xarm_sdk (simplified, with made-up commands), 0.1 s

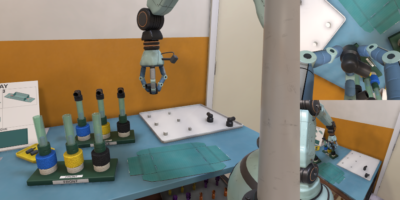R 441 65 244, 0 -1 -100, 5 100 -1, 27, tips 0 -22 146, 19 11 146, -18 10 146. Base. Camera -154 449 406, 82 -50 -28, -53 -85 -3
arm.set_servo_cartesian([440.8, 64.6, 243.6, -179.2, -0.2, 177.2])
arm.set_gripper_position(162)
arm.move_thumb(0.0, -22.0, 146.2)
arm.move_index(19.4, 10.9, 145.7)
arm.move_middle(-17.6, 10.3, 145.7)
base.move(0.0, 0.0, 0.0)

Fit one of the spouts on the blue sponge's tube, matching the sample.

arm.set_servo_cartesian([440.0, 115.6, 254.5, -179.4, -0.4, 183.1])
arm.set_gripper_position(76)
arm.move_thumb(0.0, -10.0, 141.1)
arm.move_index(5.6, 2.6, 139.1)
arm.move_middle(-3.5, 2.1, 138.5)
base.move(0.0, -0.1, 0.0)
